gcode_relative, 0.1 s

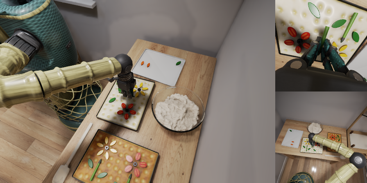R 655 -251 77, 2 0 -100, 16 99 0, 11. Camera 836 -698 802, -15 54 -83, 98 22 -4

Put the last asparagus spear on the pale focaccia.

G91 G1 X-16.1 Y-17.0 Z-3.3 A0.1 B0.0 C0.5 S9.6
